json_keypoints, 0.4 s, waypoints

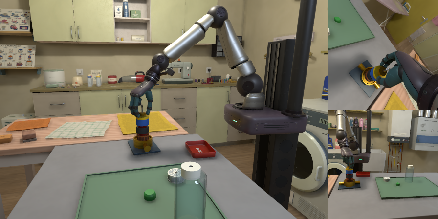R 557 70 975, -2 0 -100, 83 56 -1, 36, tips 15 21 124, 24 72 125, 6 72 125, -10 40 66, -21 39 59. Base. Camera 549 941 1187, -9 -97 -22, -100 10 0
{"arm": {"points": [559.0, 70.3, 1094.6, 534.0, 54.6, 975.0, 580.4, 85.6, 974.2], "thumb": [15.3, 21.1, 124.1], "index": [24.1, 72.4, 125.0], "middle": [6.3, 71.5, 124.9], "ring": [-10.2, 40.3, 65.7], "little": [-21.4, 39.4, 59.1]}, "base": [0.0, 0.0, 0.000]}

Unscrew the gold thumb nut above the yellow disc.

{"arm": {"points": [558.3, 68.8, 1095.7, 529.9, 69.8, 975.8, 586.0, 67.8, 975.7], "thumb": [15.3, 20.4, 124.1], "index": [24.2, 72.8, 125.1], "middle": [6.2, 71.9, 125.3], "ring": [-10.3, 40.2, 65.5], "little": [-21.4, 38.6, 59.8]}, "base": [-0.1, -0.2, 0.000]}
